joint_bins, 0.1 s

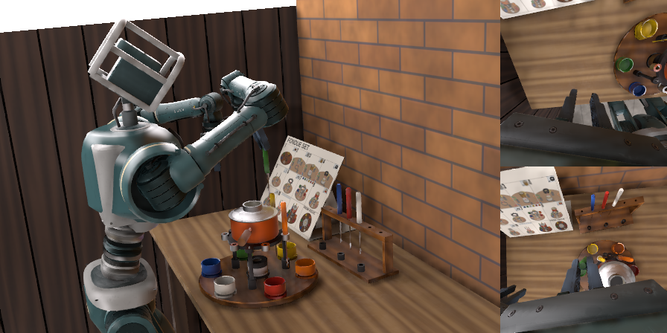R joints 117 -4 -89 85 -86 88 -101, 426 120 374, 38 5 -92, 17 -99 1, 14. L joints 102 81 -88 125 -80 100 -154, 339 337 274, 0 0 -100, -33 -94 0, 26. Torso joints 436. Base. Camera -188 -1543 803, 31 91 -27, 94 -34 -8

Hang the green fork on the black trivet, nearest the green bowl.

131 130 132 144 130 129 141 0 128 128 128 128 128 128 128 59 128 128 128 128
